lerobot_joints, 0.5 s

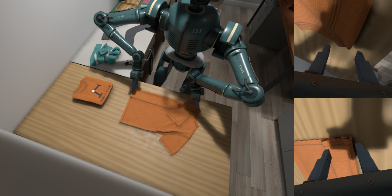R joints 85 58 -122 138 -148 64 -4, 350 -187 829, 43 10 -90, -88 -19 -44, 48. L joints 87 38 -129 141 -125 97 37, 257 244 831, 17 47 -87, -93 -20 -29, 49. Torso joints 386. Base. Camera 816 183 1673, -43 -25 -87, -52 86 1
{"right_j1.pos": 85.0, "right_j2.pos": 57.7, "right_j3.pos": -122.3, "right_j4.pos": 137.9, "right_j5.pos": -148.5, "right_j6.pos": 63.8, "right_j7.pos": -3.8, "right_grip.pos": 44, "left_j1.pos": 87.5, "left_j2.pos": 37.9, "left_j3.pos": -129.3, "left_j4.pos": 141.0, "left_j5.pos": -124.7, "left_j6.pos": 97.3, "left_j7.pos": 37.0, "left_grip.pos": 44, "t1.pos": 385.9, "forward.pos": 0.0, "left.pos": 0.0, "turn_left.pos": 0.0}

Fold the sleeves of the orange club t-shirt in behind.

{"right_j1.pos": 95.7, "right_j2.pos": 55.6, "right_j3.pos": -119.6, "right_j4.pos": 135.4, "right_j5.pos": -121.5, "right_j6.pos": 65.4, "right_j7.pos": -14.6, "right_grip.pos": 46, "left_j1.pos": 95.0, "left_j2.pos": 43.8, "left_j3.pos": -123.0, "left_j4.pos": 138.6, "left_j5.pos": -105.6, "left_j6.pos": 92.2, "left_j7.pos": 20.1, "left_grip.pos": 44, "t1.pos": 386.2, "forward.pos": -0.1, "left.pos": 0.0, "turn_left.pos": 0.0}
